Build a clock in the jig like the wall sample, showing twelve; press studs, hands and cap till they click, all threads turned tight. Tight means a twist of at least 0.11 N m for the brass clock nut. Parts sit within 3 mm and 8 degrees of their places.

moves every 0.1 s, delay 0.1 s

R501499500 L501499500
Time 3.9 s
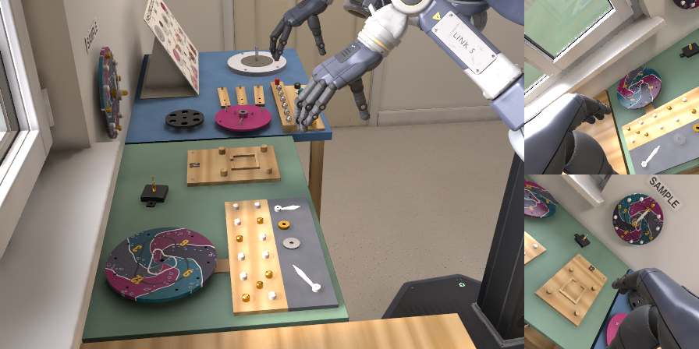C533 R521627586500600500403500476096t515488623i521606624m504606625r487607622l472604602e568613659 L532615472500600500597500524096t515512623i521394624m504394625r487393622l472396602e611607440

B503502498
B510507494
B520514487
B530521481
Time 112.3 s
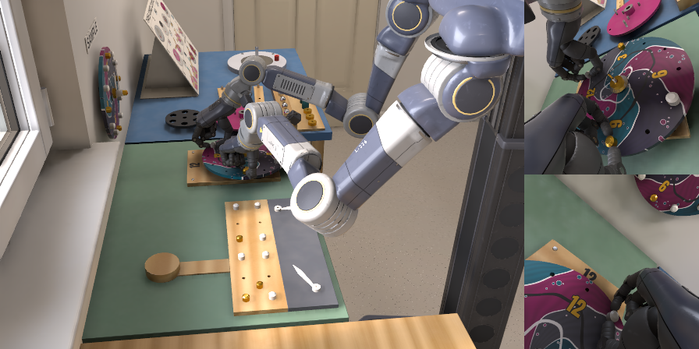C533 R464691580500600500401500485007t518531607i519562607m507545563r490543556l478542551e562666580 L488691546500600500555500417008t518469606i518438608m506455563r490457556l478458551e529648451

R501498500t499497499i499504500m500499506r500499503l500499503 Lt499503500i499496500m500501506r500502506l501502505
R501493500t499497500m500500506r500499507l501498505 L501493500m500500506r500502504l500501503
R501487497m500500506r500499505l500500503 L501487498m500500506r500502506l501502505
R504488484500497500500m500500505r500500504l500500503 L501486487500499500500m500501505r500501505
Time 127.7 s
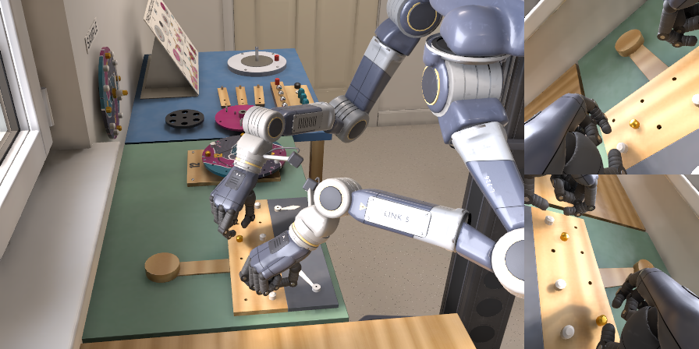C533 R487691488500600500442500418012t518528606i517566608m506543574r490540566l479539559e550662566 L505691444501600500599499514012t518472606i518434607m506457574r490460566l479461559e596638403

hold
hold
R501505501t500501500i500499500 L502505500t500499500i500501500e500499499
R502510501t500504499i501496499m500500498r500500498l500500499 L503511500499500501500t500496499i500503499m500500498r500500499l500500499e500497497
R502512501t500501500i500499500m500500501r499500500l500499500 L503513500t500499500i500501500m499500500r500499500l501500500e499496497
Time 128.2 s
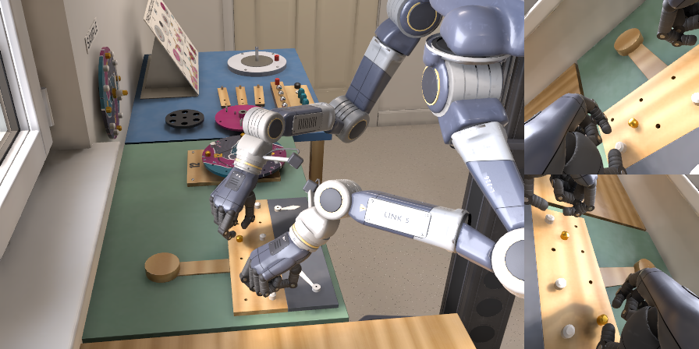C533 R487693488500600500442500418011t518528606i517566608m506543574r490540566l479539559e550662566 L506692444500600500599500514011t518472606i518434607m506457574r490460566l479461559e597638402

R502511501t500503499i500497499m500500499r500500499l500500499 L502512500t500497499i500503499m500500499r500500499l500500499e497496497
R501510501t500499500i500499500m500500501r500500501l500500501 L501510501t500501500i500501500m500500501r500500501l500500501e495496496
R501508501t500502499i501497499m500500499r500500499l501500499 L501507501t500498499i500503499m500500499r500500499l500500499e495496496
Rt500499501i500501501m500500501r500500501l501500501 Lt500501501i500499501m500500501r500500501l500500501e497498498
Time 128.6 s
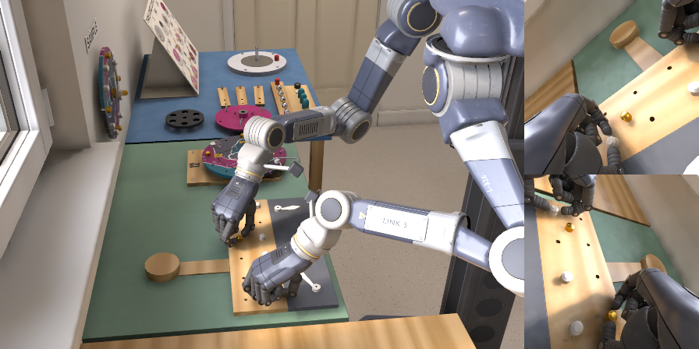C533 R487698488500600500442500419008t518530605i518563607m506543573r490540565l479539559e552663567 L506698444500600499599500514007t518469605i518437607m506457573r490460566l478461559e595636401

hold
Rl500500501
R501501500t500503500i500497501 Lt500497501i500503502
Rt500504500i500496501 Lt500496501i500504501
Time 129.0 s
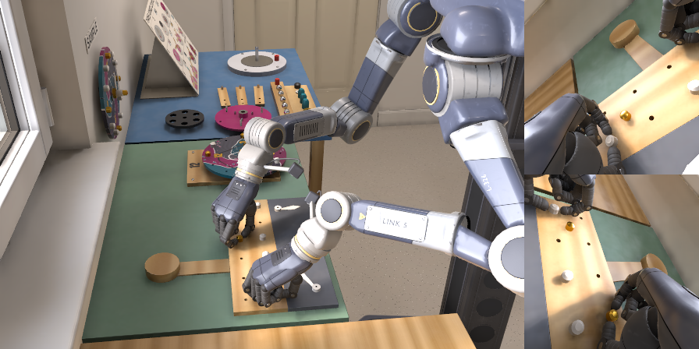C533 R487697488500600500442500419007t518531606i518563607m506543574r490540566l479539560e552663567 L506698444499600500599501514007t518469606i518437607m506457574r490460566l478461560e595636400

Rt500504500i500496501 Lt500496500
Rt500503500i501496500 Lt500499500i501505500
Rt500498500i501495500 Lt500502500i501505500
Rt500500499i500499499 Lt500501499i500501499
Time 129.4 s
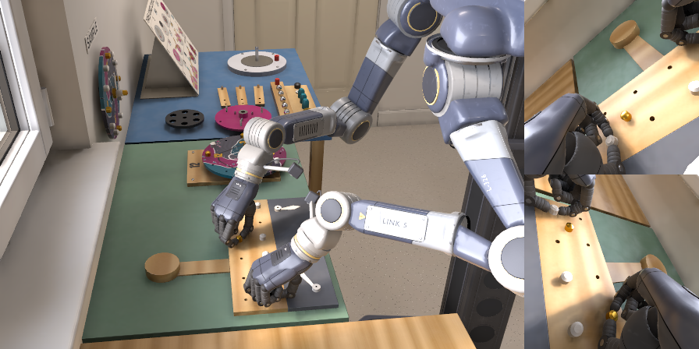C533 R487697488499600500442499419003t518533606i519559608m506543574r490540566l479539560e552663567 L506697444499600500599501514003t518467607i519441608m506457574r490460566l478461560e595636400

Rt500503498i500497498m500500498r500500498l500500498 Lt500497498i500502498m500500499r500500498l501500499
Rt501506497i501497498m500500497r500500497l501500497 Lt500494497i500503498m500500497r500500497l501500497
Ri501496499m500500497 Lt501494498
Rt501505498i501495499m500500497r500500497l501501497 Lt501494498i501505499m500500497r500500497l501500497
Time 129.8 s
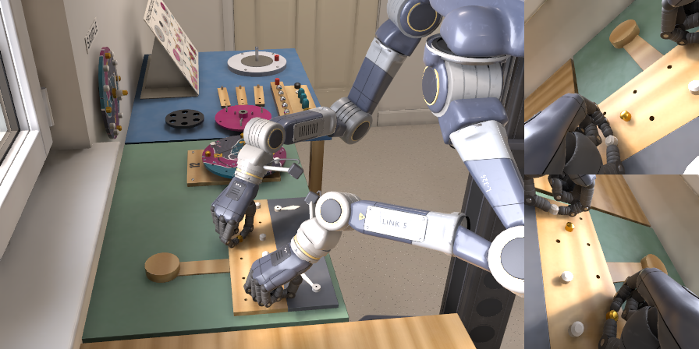C533 R487698488500600500442500419002t518534605i519559607m506543571r490540564l479539557e552663567 L506698444500600500599501514002t517466605i518441607m506457571r490460564l479461557e595636400

Rm500500497r500500497 Lm500500497r500500497l501500498
Rm500500497l500500498 Lm500500497r500500497l500500498
Rt500505498i500494498m500500497r500500497l500500498 Li501506498m500500497r500500497l500500498
Lm500500497r500500497l500500498
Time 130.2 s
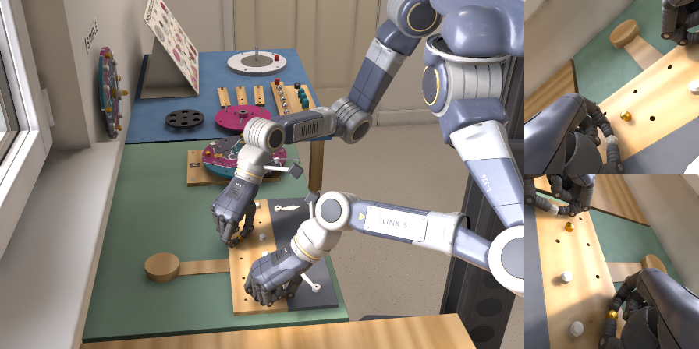C533 R487697488500600500442499419002t518534606i519559607m506543568r490540560l479540555e552663567 L506698444499600500599501514002t518466606i519441607m506457568r490460560l479460555e595636400

R502500501t500506498m500500497r500501497l500501498 L501500501e496496497
R501498502 L501498501m500500497r500499498l500499498e494493494
R501494501 L501493501e493490493
R501489502500501500500m500501498r500501498l500501498 L500488503e491489492
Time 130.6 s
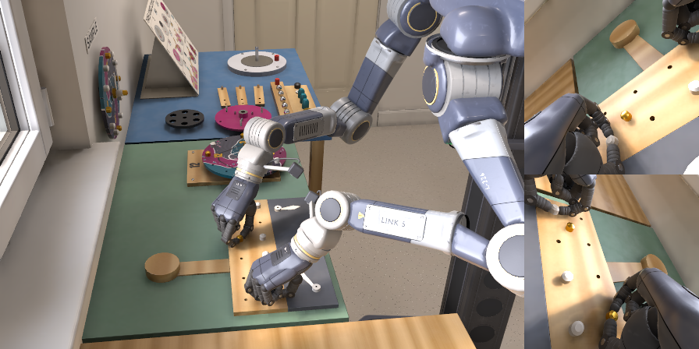C533 R487697488500600500442500419002t517534606i518558608m506543565r490541558l479541553e552663567 L506697444500600499599500514002t518466606i519442608m506457564r491459558l479460552e593633398

R503485507 L497484513500502500500m500499499r499499499l500499499
R505485514500502500500 L494483525500505500500
R508485525500503500500m500501499r499502499 L489484538500509500500
R511487534500503500500 L486486547500511500500m500499499r500499499e461518512
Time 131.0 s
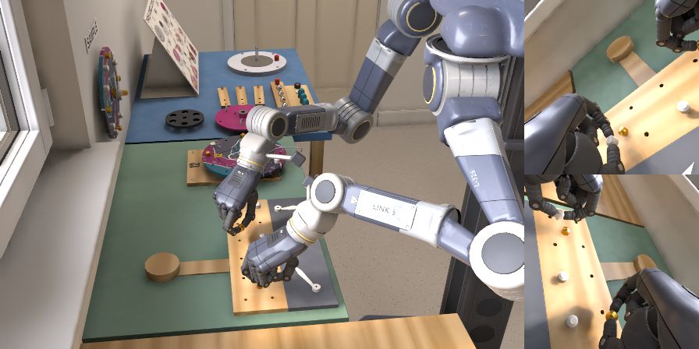C533 R488691492500600500440500420002t517534606i518558608m506544563r490542556l478542551e553663568 L504691451500600500600500509002t518466606i519442608m506456563r490459557l478459551e587632397

R512489538500504500500 L485489551500511500500
R512491538500504500500 L485491551500512500500
R512492538500504500500 L485492551500512501500
R513493539501504500500 L485493551500512501500e453508524
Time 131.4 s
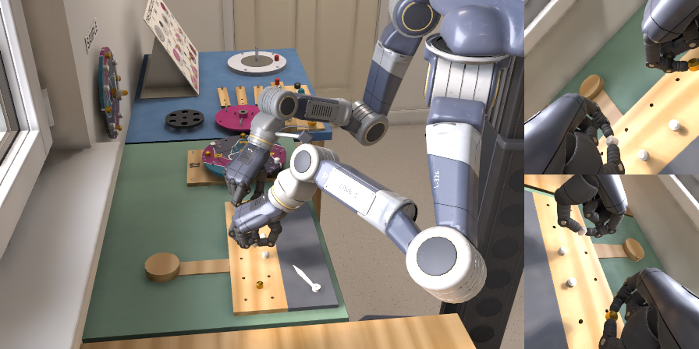C533 R493686511499600499435499424003t517534606i518558608m506545563r490543556l478542551e566668572 L495686475500600500599500489003t518466606i519442608m506455562r490458556l478459551e563641406

R513494539501504499500 L485494552500512500500e453504526
R512495539500504499500 L485495552500512500500e455501529
R512495539500504500500 L485495552501512500500e458498531
R513496539500504500500 L485495552501512501500e460495532
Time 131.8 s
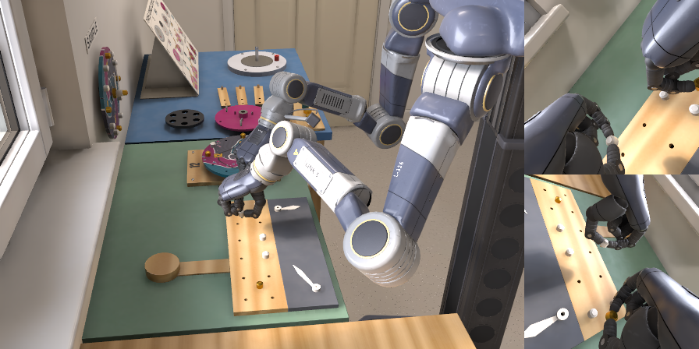C533 R498684528499600500430499428003t517534606i518558608m506545563r490543556l478542551e577670572 L487684497501600499596499471003t518466606i519442608m506455562r490458556l478459551e543641417

R513496539501504500500 L485495552501511501500e463492534
R512496539501504500500 L485496552500512501500e466490536
R512497538500504499500 L484497551500512501500e469489537
R512498538500504499500 L484497551501512500500e472488538
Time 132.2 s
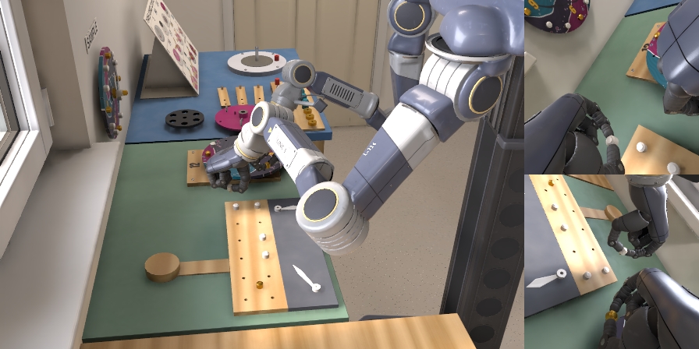C533 R502683545500600500426499433003t517534606i518558608m506545563r490543556l478542551e586670569 L479682520500600499589499454003t518466606i519442608m506455562r490458556l478459551e527637433

R512498539500504500500 L484497551501512500500e476487540
R513498538500504500500 L485497551501512501500e479486542
R513499538501504500500 L485498551501512501500e482485543
R512500537501504500500 L484499549501511501500
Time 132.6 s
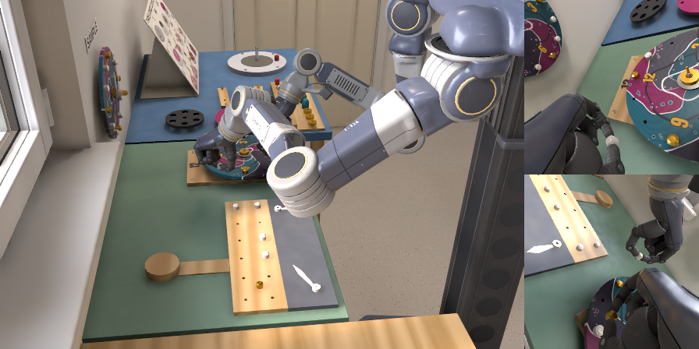C533 R507682562499600500422499438003t517534606i518558608m506545563r490543556l478542551e589670566 L471682542501600500579499439003t518466606i519442608m506455562r490458556l478459551e517631451

R510501530500503499500 L486501542500510501500
R507503521500502499500 L490503532500508501500
R504506511 L494506517501504501500
R502508502 L498508504
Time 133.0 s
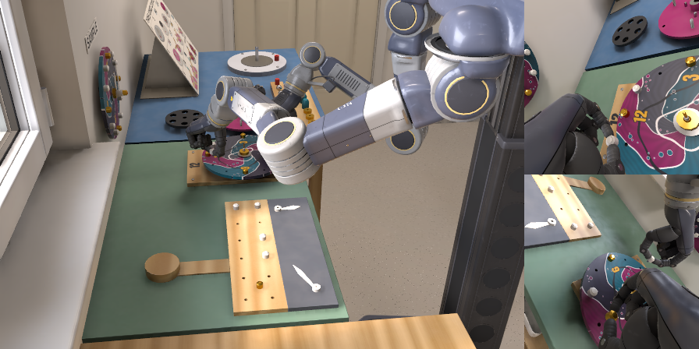C533 R509684572500600500420500440003t517534606i518558608m506545563r490543556l478542551e589670565 L466683556501600499572499430003t518466606i519442608m506455562r490458556l478459551e514628465

R501505498 L500505498
hold
hold
L501500499
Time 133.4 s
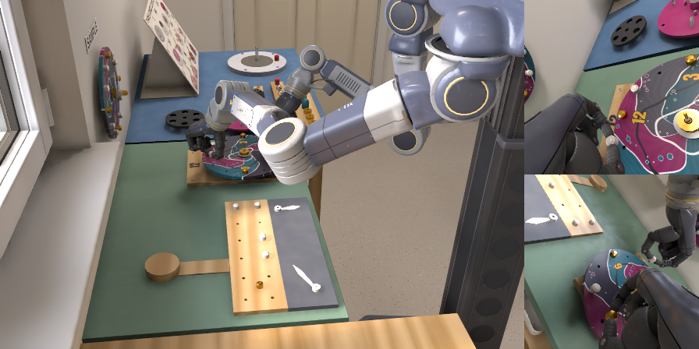C533 R509685572500600500420500440003t517534606i518558608m506545563r490543556l478542551e590670564 L466685556500600500572500431003t518466606i519442608m506455562r490458556l478459551e514628465

hold
hold
L501499498
R501499498
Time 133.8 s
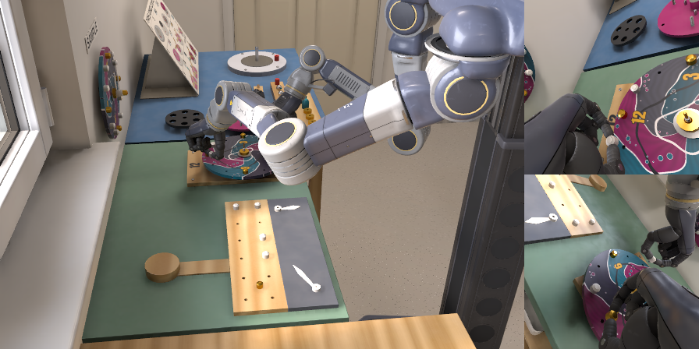C533 R509685572500600500420500440003t517534606i518558608m506545563r490543556l478542551e590670564 L466685556500600500572500431003t518466606i519442608m506455562r490458556l478459551e514629465

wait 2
L501499499
hold
R500502500t502505498i501494497 L501502499
R499507501 L502507499
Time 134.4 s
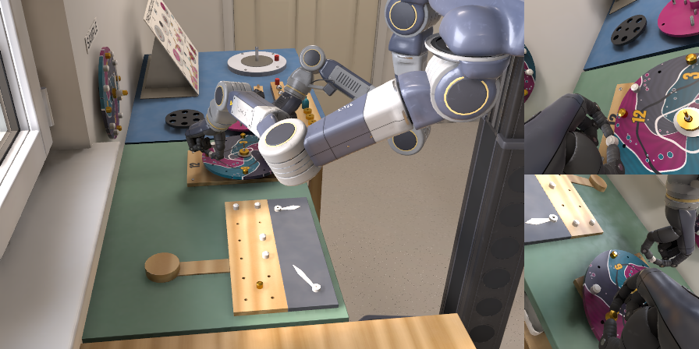C533 R509685572500600500420500440003t518534606i518558608m506545563r490543556l478542551e590670564 L466685556500600500572500431003t518466606i519442608m506455562r490458556l478459551e515629464

R499510502 L502511500
R500510501 L502510500
R501508500 L501508499
R501506499 L501506499e500499501
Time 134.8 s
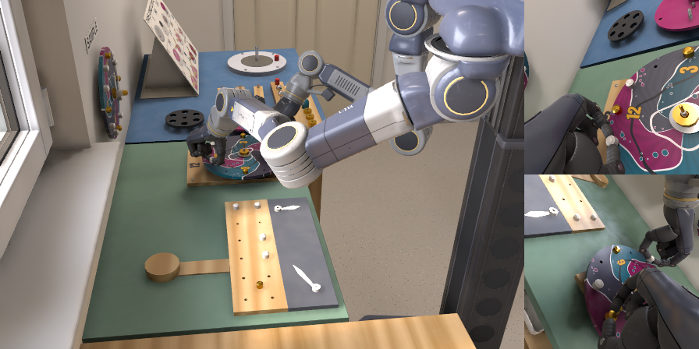C533 R509690572500600500420500440003t519534606i518558608m506545563r490543556l478542551e591670563 L466690556500600500572500431003t518466606i519442608m506455562r490458556l478459551e516631465

R501504499 L501504499
hold
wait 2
Rt500503499i500497499 Lt501497499i501503498
Rt499500500i500499500 Lt500499500i500501500
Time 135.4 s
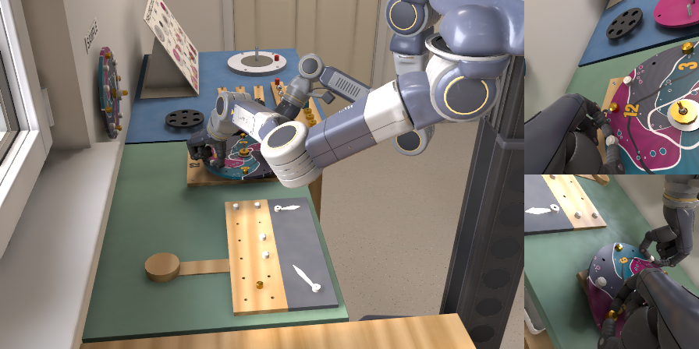C533 R509691572500600500420500440003t519534606i518558607m506545563r490543556l478542551e592670563 L466691556500600500572500431003t518466606i519442608m506455562r490458556l478459551e515630465

Rt500498500i500502500 Lt500502500i500499500
Rt500497500i499503500 Lt500503501i500497500
Rt501497501i500503500 Lt500503500i500497500
Rt500498500
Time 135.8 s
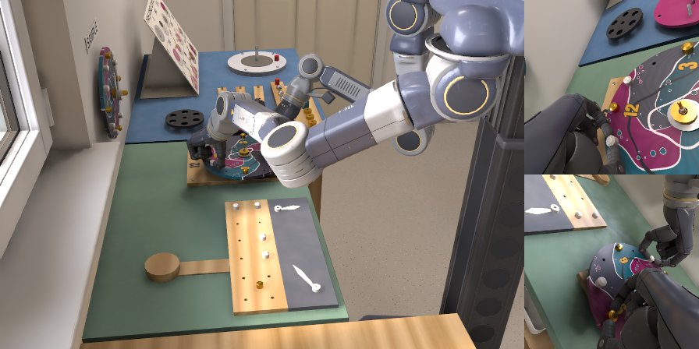C533 R509691572500600500420500440006t519531606i518560608m506545563r490543556l478542551e592670563 L466691556500600500572500431006t518469607i519440608m506455562r490458556l478459551e515630465

Rt500500499i500502500m500500501 Lt500500499i499498500m500501504r500501502l500501502
Lm500501506r500502506l500501503
R501496500t499498500i499504500m500499504r500498504l500499503 L501496499t499502500i499496500m500500506r500501506
R501490500m500498507r500499504 L501490499m500500506l501501505
